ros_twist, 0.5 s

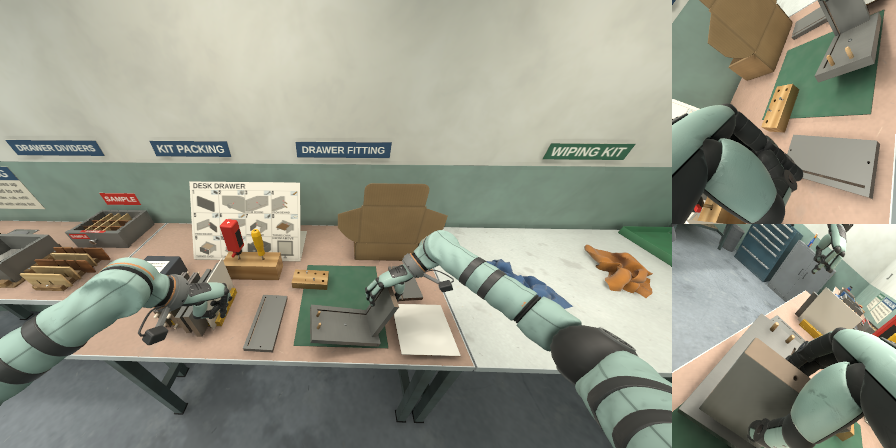R 486 -106 113, -18 19 -96, -8 97 21, 40, tips 13 13 105, 17 65 105, 3 65 105. L 406 273 168, 0 0 -100, -77 64 0, 0, tips 18 -37 67, 14 -40 105, 5 -37 63. Base. Camera 125 4 630, 81 3 -59, 3 -100 0

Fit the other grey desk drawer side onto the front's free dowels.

right_twist: {linear: {x: -0.001, y: -0.056, z: 0.122}, angular: {x: -0.06, y: -0.02, z: -0.23}}
right_gripper: {position: 0.040}
right_thumb: {thumb_x: 0.000, thumb_y: 0.000, thumb_z: 0.000}
right_index: {index_x: 0.000, index_y: 0.000, index_z: 0.000}
right_middle: {middle_x: 0.000, middle_y: 0.000, middle_z: 0.000}
left_twist: {linear: {x: 0.000, y: 0.000, z: 0.000}, angular: {x: 0.00, y: 0.00, z: 0.00}}
left_gripper: {position: 0.000}
left_thumb: {thumb_x: 0.000, thumb_y: 0.000, thumb_z: 0.000}
left_index: {index_x: 0.000, index_y: 0.000, index_z: 0.000}
left_middle: {middle_x: 0.000, middle_y: 0.000, middle_z: 0.000}
cmd_vel: {linear: {x: 0.000, y: 0.000}, angular: {z: 0.000}}
